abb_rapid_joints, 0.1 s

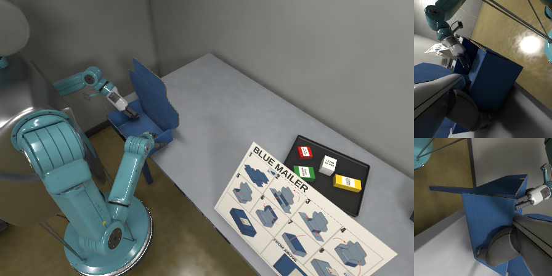R joints -5 20 -27 128 15 -59 -74, 386 -105 801, 71 -15 -68, 2 98 -19, 4, tips 13 39 123, 21 59 124, 4 57 124. L joints 3 28 -20 125 45 -69 -66, 381 134 805, 44 1 -90, -1 100 0, 20, tips 15 -36 123, 21 -72 124, 4 -70 124. Torso joints 297. Base. Camera 98 -679 1622, 42 45 -79, 74 -68 1
T_ROB_R: MoveAbsJ [-5.0,20.1,-27.4,128.5,15.2,-58.8,-74.1], vmax, fine, tool0;
T_ROB_R: g_MoveTo 4.3;
T_ROB_R: Set_thumb [12.7,38.9,123.2];
T_ROB_R: Set_index [20.7,58.8,123.7];
T_ROB_R: Set_middle [4.2,57.4,123.9];
T_ROB_L: MoveAbsJ [3.2,28.1,-19.9,125.2,45.0,-68.9,-65.7], vmax, fine, tool0;
T_ROB_L: g_MoveTo 20.1;
T_ROB_L: Set_thumb [15.5,-35.8,122.8];
T_ROB_L: Set_index [20.8,-71.8,124.4];
T_ROB_L: Set_middle [4.2,-69.9,123.7];
Set_torso [297.1];
Set_base [0.0,0.0,0.0];

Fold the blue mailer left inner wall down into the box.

T_ROB_R: MoveAbsJ [-6.1,20.3,-27.7,126.9,13.9,-55.8,-75.0], vmax, fine, tool0;
T_ROB_R: g_MoveTo 0.0;
T_ROB_R: Set_thumb [17.7,61.8,112.9];
T_ROB_R: Set_index [20.0,48.4,119.3];
T_ROB_R: Set_middle [4.5,52.3,121.5];
T_ROB_L: MoveAbsJ [3.5,27.7,-20.3,125.3,44.8,-69.1,-65.5], vmax, fine, tool0;
T_ROB_L: g_MoveTo 4.1;
T_ROB_L: Set_thumb [18.5,-63.7,110.0];
T_ROB_L: Set_index [20.5,-60.1,122.0];
T_ROB_L: Set_middle [4.3,-62.5,122.2];
Set_base [0.0,-0.2,0.0];
